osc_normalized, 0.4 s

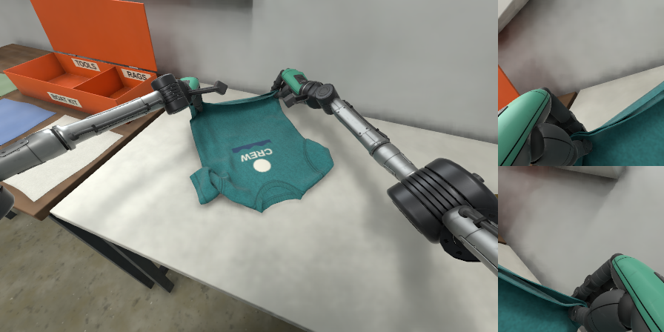R 831 -145 64, 57 34 -75, 73 22 65, 0, tips 16 39 125, 22 53 126, 4 48 126, -13 47 121, -27 49 110. L 757 100 64, 40 -10 -91, -92 -9 -39, 0, tips 14 -41 125, 17 -53 126, 3 -49 126, -13 -47 122, -28 -49 109. Base. Head -4 36. Camera 175 -6 424, 67 -6 -74, -7 -100 1

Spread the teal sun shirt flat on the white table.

[0.027, 0.060, -0.074, 0.013, -0.030, -0.080, 1.00, 0.000, 0.000, 0.000, 0.000, 0.000, 0.000, 0.000, 0.000, 0.000, 0.000, 0.000, 0.000, 0.000, 0.000, 0.000, 0.075, 0.051, -0.079, 0.006, 0.123, 0.060, 1.00, 0.000, 0.000, 0.000, 0.000, 0.000, 0.000, 0.000, 0.000, 0.000, 0.000, 0.000, 0.000, 0.000, 0.000, 0.000, 0.000, 0.000, 0.000, 0.000, 0.000]
